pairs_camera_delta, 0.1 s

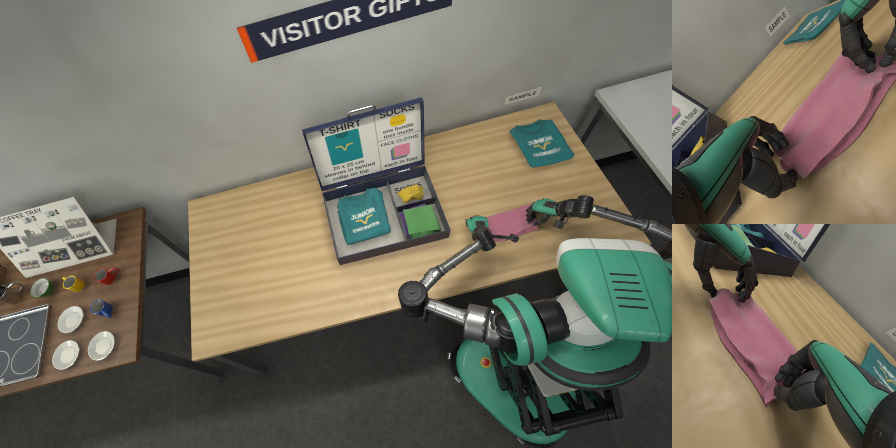R 780 -9 1523, 6 54 84, -66 -61 44, 3, tips 15 38 125, 21 56 126, 4 56 125, -12 57 121, -28 59 109. L 572 36 1539, 17 40 90, -10 92 -39, 38, tips 15 -24 123, 21 -77 126, 4 -78 125, -12 -73 121, -28 -76 109. Base. Camera 2270, -16 -46 -87

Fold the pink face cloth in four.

R: position x=+2 y=+2 z=+4 rotation rx=-0.3 ry=+0.3 rz=+0.1 grip=+4 thumb thumb_x=+0 thumb_y=-2 thumb_z=+0 index index_x=+0 index_y=+2 index_z=+0 middle middle_x=+0 middle_y=+3 middle_z=+1 ring ring_x=-1 ring_y=+1 ring_z=+1 little little_x=+0 little_y=+1 little_z=+0 | L: position x=+0 y=+1 z=+2 rotation rx=-0.4 ry=-0.1 rz=+0.0 grip=+1 thumb thumb_x=+0 thumb_y=+3 thumb_z=+1 index index_x=+0 index_y=+2 index_z=+0 middle middle_x=+0 middle_y=+2 middle_z=+0 ring ring_x=+0 ring_y=+1 ring_z=+0 little little_x=+0 little_y=+2 little_z=+0 | base forward=+0 left=+0 turn_left=+0.0
